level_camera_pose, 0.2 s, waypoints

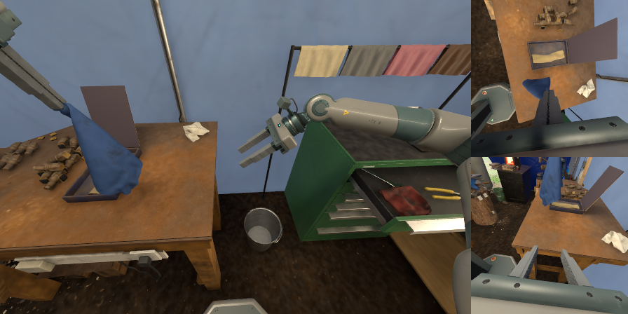R 26 363 404, -77 64 -4, -5 0 100, 60. L -400 151 349, -2 95 31, -7 -31 95, 2. Base. Head -3 42. Camera 591, 0 67 74, 100 0 0
R506591351423564496495500600060 L400538337498595531493469595002 B500500500 E500500

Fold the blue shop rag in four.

R504591350421562496495500600060 L400538337498595531478469593001
